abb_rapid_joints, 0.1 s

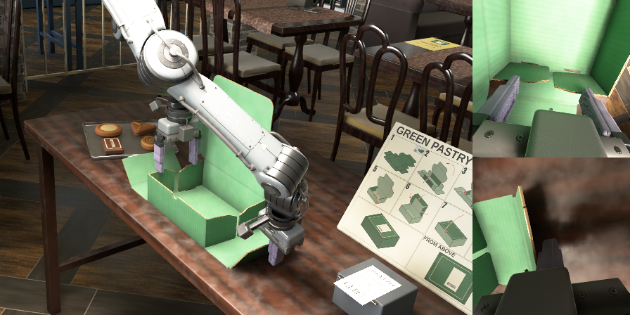R joints 35 23 -39 30 -58 -21 19, 489 -293 812, 1 29 -96, 70 -68 -20, 0. L joints -9 10 -56 97 7 -83 3, 212 -10 870, 0 -1 -100, -72 -69 1, 94. Torso joints 644. Base. Camera 441 -1364 1545, -5 90 -43, 99 10 9
T_ROB_R: MoveAbsJ [35.4,23.2,-38.6,29.9,-58.1,-21.1,18.9], vmax, fine, tool0;
T_ROB_R: g_MoveTo 0.0;
T_ROB_L: MoveAbsJ [-8.5,10.5,-55.6,97.1,6.7,-83.3,3.2], vmax, fine, tool0;
T_ROB_L: g_MoveTo 93.7;
Set_torso [643.6];
Set_base [0.0,0.0,0.0];

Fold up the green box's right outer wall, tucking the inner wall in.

T_ROB_R: MoveAbsJ [29.5,26.1,-37.3,42.6,-59.0,-24.3,25.3], vmax, fine, tool0;
T_ROB_R: g_MoveTo 0.2;
T_ROB_L: MoveAbsJ [-7.9,10.7,-57.1,96.1,7.3,-82.9,4.1], vmax, fine, tool0;
T_ROB_L: g_MoveTo 94.0;
